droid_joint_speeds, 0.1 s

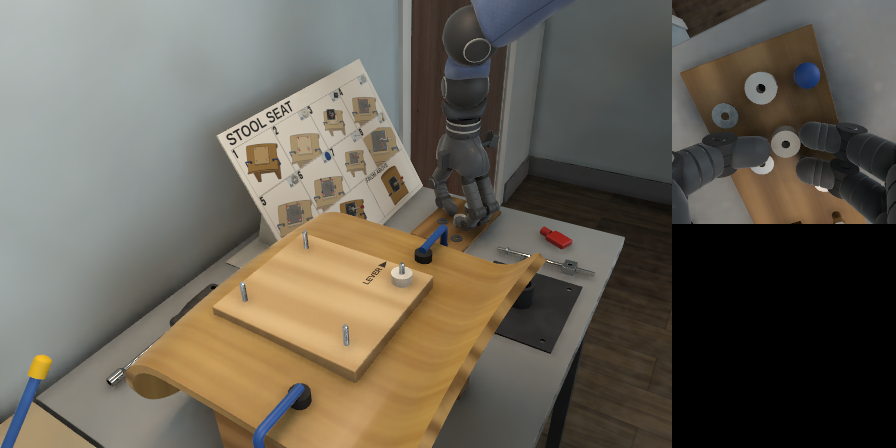R joints 42 125 -87 102 -48 17 -28, 138 -950 18, -1 0 -100, -21 98 1, 21, tips 0 -22 159, 15 21 160, -15 21 160. Torso joints 599. Base. Camera 601 -107 625, -21 -81 -54, -95 29 -7

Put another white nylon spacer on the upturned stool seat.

[0.00, -0.01, -0.01, -0.01, 0.01, 0.00, 0.00, 0.86, 0.000, 0.000, 0.000, 0.000, 0.000, 0.000, 0.000, 0.000, 0.000, 0.000, 0.000, 0.000, 0.00]
